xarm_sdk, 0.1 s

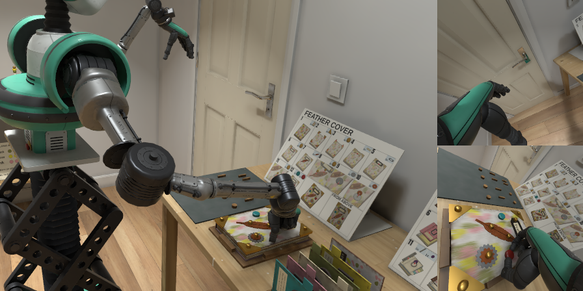R 412 -487 32, -2 0 -100, 78 62 -1, 8, tips 19 30 107, 18 61 109, 7 45 62, -10 43 56, -22 41 51. L 537 259 382, 0 0 -100, -100 0 0, 96, tips 15 12 123, 21 -106 124, 4 -106 125, -13 -107 122, -28 -104 102. Base. Camera -260 -1100 651, 56 74 -38, 81 -58 7
right.set_servo_cartesian([412.4, -486.9, 32.0, -179.2, -0.3, 128.6])
right.set_gripper_position(70)
right.move_thumb(18.6, 30.4, 107.0)
right.move_index(17.8, 61.5, 108.7)
right.move_middle(6.6, 45.1, 62.3)
right.move_ring(-10.0, 43.0, 55.6)
right.move_little(-21.8, 41.3, 50.9)
left.set_servo_cartesian([537.5, 258.7, 382.4, 179.8, 0.0, -90.1])
left.set_gripper_position(850)
left.move_thumb(15.0, 12.0, 123.1)
left.move_index(21.1, -105.7, 124.2)
left.move_middle(4.0, -106.2, 125.3)
left.move_ring(-12.6, -106.9, 121.5)
left.move_little(-28.2, -104.4, 102.2)
base.move(0.0, 0.0, 0.0)

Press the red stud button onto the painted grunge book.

right.set_servo_cartesian([412.8, -486.6, 35.0, -179.3, -0.2, 128.7])
right.set_gripper_position(0)
right.move_thumb(18.2, 43.1, 100.5)
right.move_index(20.7, 48.5, 100.8)
right.move_middle(6.6, 44.3, 62.8)
right.move_ring(-10.1, 43.3, 55.4)
right.move_little(-21.4, 41.3, 50.8)
left.set_servo_cartesian([536.9, 259.2, 382.4, 179.9, 0.0, -90.1])
base.move(-0.2, 0.0, 0.0)
